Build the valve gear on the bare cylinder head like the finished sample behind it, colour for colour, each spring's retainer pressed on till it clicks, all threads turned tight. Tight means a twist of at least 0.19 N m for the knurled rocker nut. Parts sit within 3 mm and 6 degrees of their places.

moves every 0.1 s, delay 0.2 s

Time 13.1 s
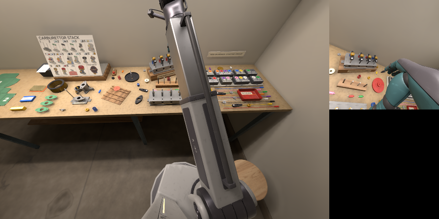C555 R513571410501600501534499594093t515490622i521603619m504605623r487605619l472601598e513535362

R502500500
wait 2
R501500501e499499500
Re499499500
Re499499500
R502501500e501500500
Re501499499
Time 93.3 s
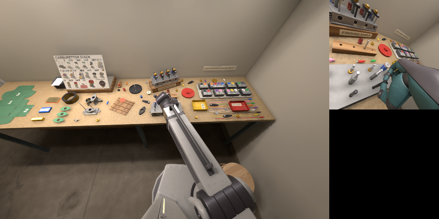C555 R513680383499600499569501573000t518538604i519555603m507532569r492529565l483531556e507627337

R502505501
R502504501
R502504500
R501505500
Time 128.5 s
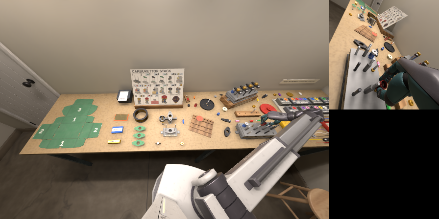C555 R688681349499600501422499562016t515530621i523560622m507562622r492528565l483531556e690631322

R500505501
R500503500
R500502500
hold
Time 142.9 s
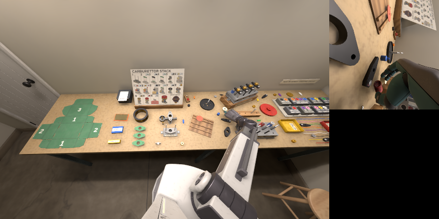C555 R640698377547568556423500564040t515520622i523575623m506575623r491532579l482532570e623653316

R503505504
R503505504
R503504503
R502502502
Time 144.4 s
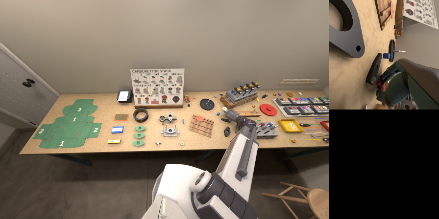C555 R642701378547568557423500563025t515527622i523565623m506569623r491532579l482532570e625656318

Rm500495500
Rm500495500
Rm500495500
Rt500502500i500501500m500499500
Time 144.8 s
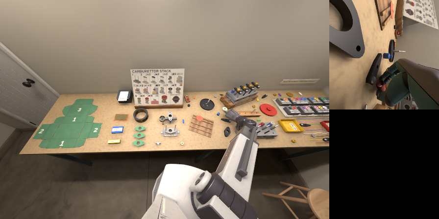C555 R642701378547568557423500563021t515526622i524564623m506562623r491532579l482532570e625656318

Rt501507499i500498500m500499499r500499498l501500500
Rt501509498i500497500m500498499r500499496l501499496
R501500501500499500500m500497498
Rt500508498i499496499m500494498r500499496l502499496
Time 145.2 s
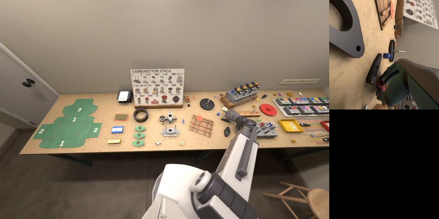C555 R642701378547568557423500563020t515527622i524564623m506561623r491531578l482532570e625656318

Rt500509498i499495499m500493498r500499496l502500496
Rt500510497i499494498m499493497r500499496l501500496
Rt501511497i499495499r500499496l501499496
R500501500r500499496l501499496
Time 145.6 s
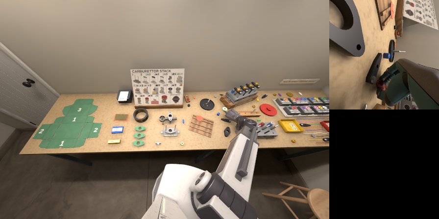C555 R642701378546568557422500563018t515529622i523563623m507560623r492530574l483531565e626656318

Rt501512497r500499496l501500496
Rr500499496
Rt501512496i500494499r500499496l500500498
Rt501512496r500500496l500500499
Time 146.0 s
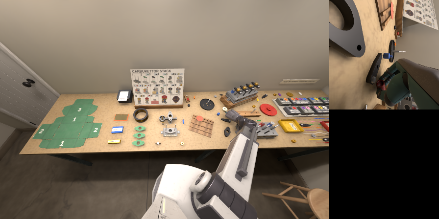C555 R642701378546568557422500563017t515529622i523563623m506559622r492529569l484530559e625656318

Rm500493498
R500499501t501513496r500500497
R500491501499501501500r500500497
R500484501498502502500m500493497
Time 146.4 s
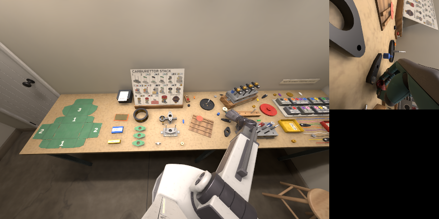C555 R642701378546568557422500563017t515529622i524562623m506560622r492528566l483531557e625656318

R499486502496505503500m500496498
R499490503494509505500
R498494503493512507500
R498495503493513508500t501513496i498493498m500496498r500501498
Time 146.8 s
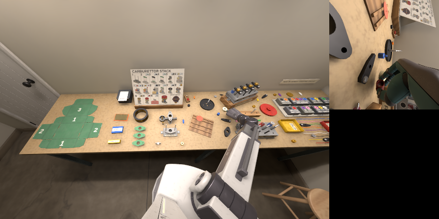C555 R641696379546571553425500566015t515529622i524562623m506557622r492528565l483531556e624651319

R498497503493512508500t502514496
R499497503493512508500
R498497504494513509500i499492498m500495498
R498498503494513509500
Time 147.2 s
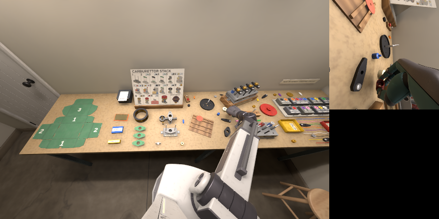C555 R641694379546581536438500578015t514530622i524563623m506558622r492529564l483531556e621645323

R499499503495512510500
R499499503495512510500
R499499503495512510500
R499499502496512510500
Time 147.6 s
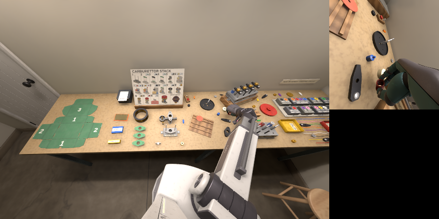C555 R640693379541589522452500588015t515530622i524563623m506558622r492529564l483531556e620642328

R500499502497513510500
R500499502497513510500
R499499502497512511500
R499500502498512511500
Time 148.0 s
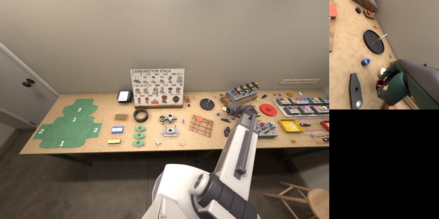C555 R639693380528596508472500596015t515530622i524563623m506558622r492529564l483531556e621640331

R500500502499513511500
R500500502499513511500
R500500501499512511500
R500500501500512511500
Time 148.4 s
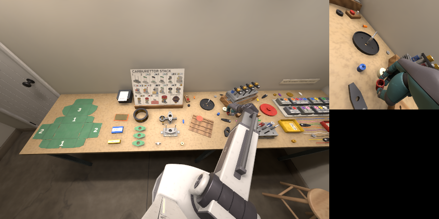C555 R638693380514599502489500599015t515530622i524563623m506558622r492529564l483531556e622639333

R500500501501512510500
R500500501501512510500
R500500501502512511500
R500500500502513511500
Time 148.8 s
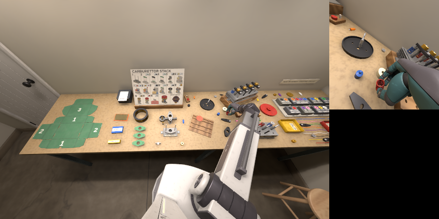C555 R637693381495600501510500599015t515530622i524563623m506558622r492529564l483531556e624639334

R500501500503513510500
R499501500503512510500i498491498
R499500500504512510500
R500500500504513510500
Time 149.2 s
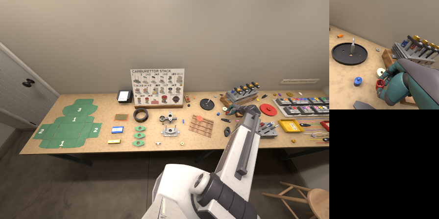C555 R636693381480598507529499596015t515530622i524563623m506558622r492529564l483531556e625641332

R500501500504513510500
R499502500505512510500
R499503499506512509500
R499502499506513508500
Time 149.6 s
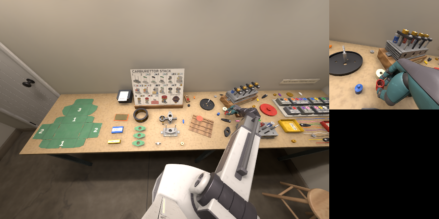C555 R635693381467593518547500588015t515530622i524563623m506558622r492529564l483531556e625643328

R499503499506513508500
R498504499507512508500
R498504499507512508500
R499506499507512508500
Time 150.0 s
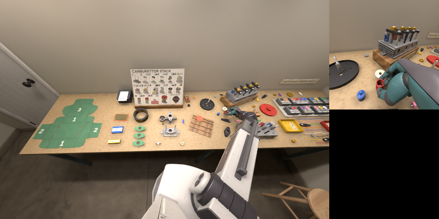C555 R634694381460585533564500577015t515530622i524563623m506558622r492529564l483531556e623647323

R499509499506509506500
R499512500504505503500
R500508500502503501500
hold
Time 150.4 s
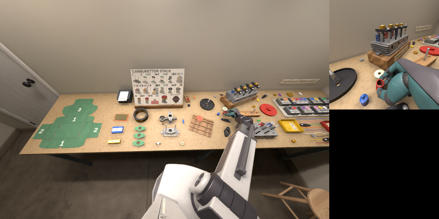C555 R633696381458576549575500566015t515530622i524563623m506558622r492529564l483531556e619653319

Ri498490497m500496498
R500500501
hold
hold
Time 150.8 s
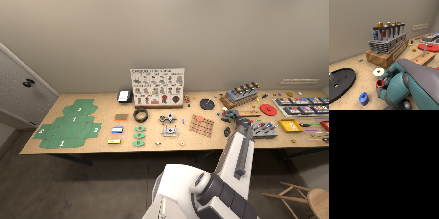C555 R633698381458575551577499564015t515530622i524563623m506558622r492529564l483531556e619655318

hold
R501501501
R501503501
R500504500
R500500501
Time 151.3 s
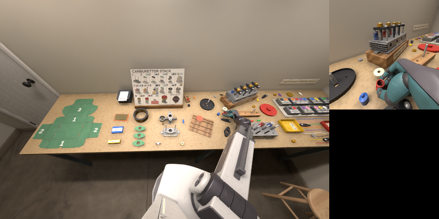C555 R633698381458575551577499564015t515530622i523562623m506558622r492529564l483531556e619655319

hold
Rt502514495i499491498m500497499
hold
R501500500
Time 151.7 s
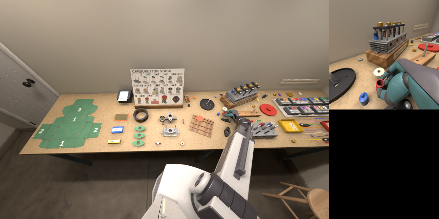C555 R633699382458575551577499564015t515530622i523563623m506558622r492529564l483531556e619655319

hold
Rt502512496
R500500500t501506498i499495499m500498499r500500499
R500500500500499500500t500499500i500501500m500501500r500500499l500500499
Rr499500500l499500500
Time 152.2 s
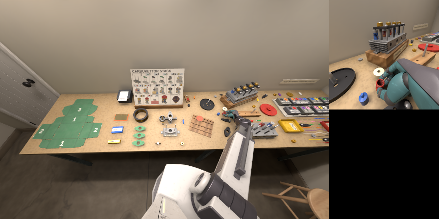C555 R633699381458575551577499564015t515531622i524563623m506558622r492529564l483531556e619655319

Ri500501500m500501500r499500500l500500501
Rt500499500i500501500m500501500r500500501l501500501
Ri500502500m500502500r501500500l501500500
R502496499498500499500t500495500i500505500m500506500r500500501l500500502
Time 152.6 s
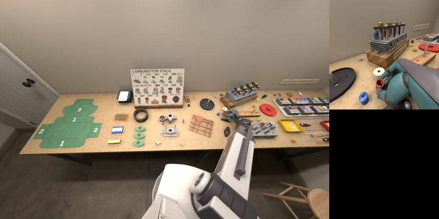C555 R633699381458575551577499564018t515529622i524565623m506560622r492529565l483531556e619655319

R504489496495500497500t500492500i500508500m500512500r500500503l500500506
R504486496492500495500t500492500i500508500m500513500r499501509l500499507
R502487499489500492500l500501507
R500489501488500490500r499501506l500501504
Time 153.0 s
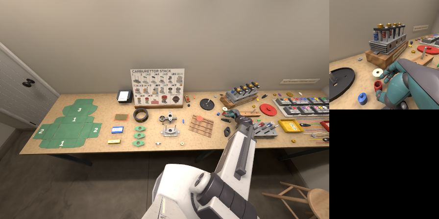C555 R634696380460578548577500564028t515525622i524570623m506566622r492529566l483531559e619652319

R499491502488500490500r500502504l500501503
R498492503488500490500r500501503l500501502
R498493503488500490500r500501502l500501505
R498493503488500491500
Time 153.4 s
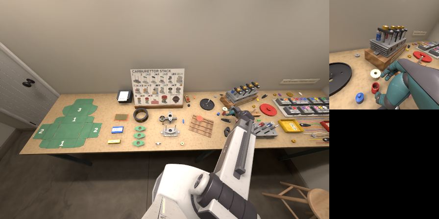C555 R635692379471589534577500564040t515520622i524575623m506575622r491530575l483531565e615643323

R498494503488500491500
R498494504488499490500
R498494504487499490500
R499495503489500492500
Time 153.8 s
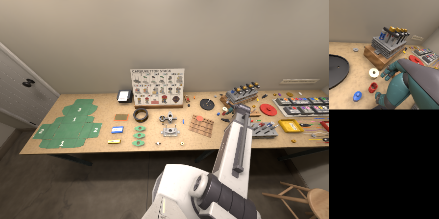C555 R634688380487598515577501564041t515519622i524575623m506575622r492531578l482532569e609636331

R499496503492500493500
R499498502495500495500
hold
hold
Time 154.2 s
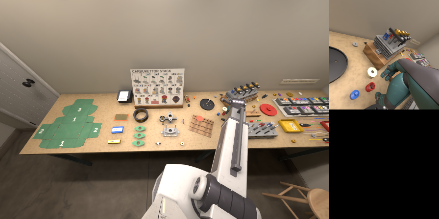C555 R634686381499600500577501564041t515519622i524575623m506575622r492531578l482532570e604633338

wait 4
R500504499500495500500i499501500m500501500
R499509497500490500500
R500512497500489500500
R501511499500490500500
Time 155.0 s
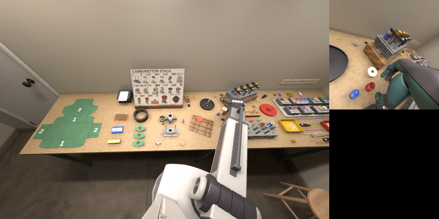C555 R633687380500600500575500566041t515519622i524575623m506575622r492531578l482532570e603633338

R501507501500493500500
hold
hold
hold
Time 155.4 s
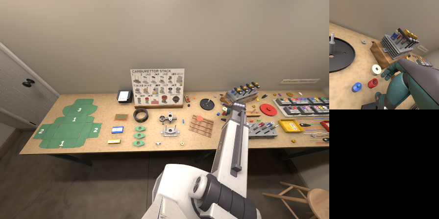C555 R633691380500600499564500576041t515519622i523576623m506576622r492531578l482532570e605637336

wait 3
R497503505
R494507509
R495512509
R497515506500501501500
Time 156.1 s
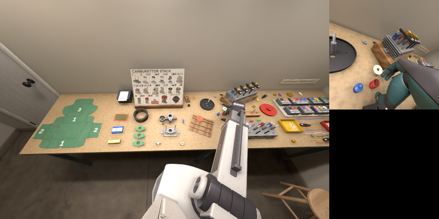C555 R632692381500600499564500577041t515519622i523576623m506576622r492531578l482532570e605637336

R499512503
R500508501500500500500
R501505500
hold
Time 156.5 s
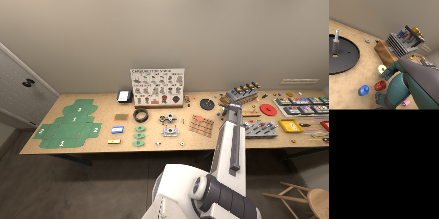C555 R631697383499600499565501576041t515519622i523576623m506576622r492531578l482532570e604642339

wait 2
Rt500503500i500496500m500497500
Rt500505500i500495500m500496500
Ri500494500m500496500
Rt500504500i500494500m500496500
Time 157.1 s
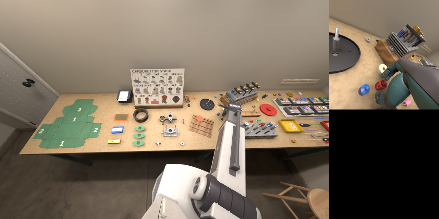C555 R631698383500600499565501576040t515520622i523575623m506575622r492531578l482532570e604643339

Rt500503500i500494500m500496500
Rt500503500i500494500m500496500
Rt500504500i500494499m500496500
Rt500504500i500494499m500496500
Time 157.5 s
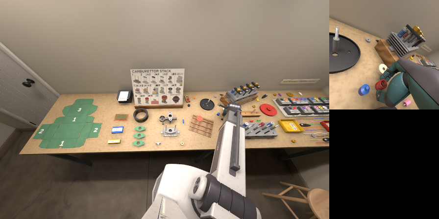C555 R631698383500600499565501576027t515526622i523566623m506569622r492531578l482532570e604643339

Rt500504500m500496500
Rt500499500i500502500m500496500
Rm500496500
Rm500496500
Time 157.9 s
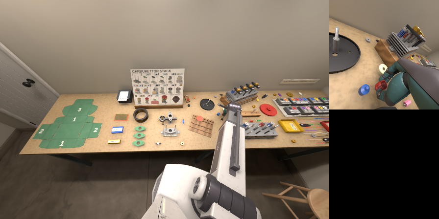C555 R631698383500600499565501576019t515529622i524562623m506564622r492531578l482532570e604643339

Rt501504499m500499500
Rt501510498i500497500m500498499r500499497l500500499
Rt501510498r500499496l501499496
R500500500500499500500t500508498i500497499m500496498r500499496
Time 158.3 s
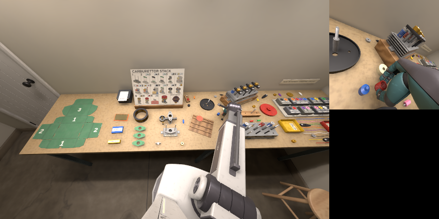C555 R631698383500600499565501576021t515527622i523564623m506562623r492531578l482532570e604643339

Rt500508498i499496499m499494498r500499496l502499496
Rt500510497i499495499m499493497r500499496l501500496
Rt500511497i499495499r500499496l501500496
Rt500512496i499494499m500493497r500499496l501500496
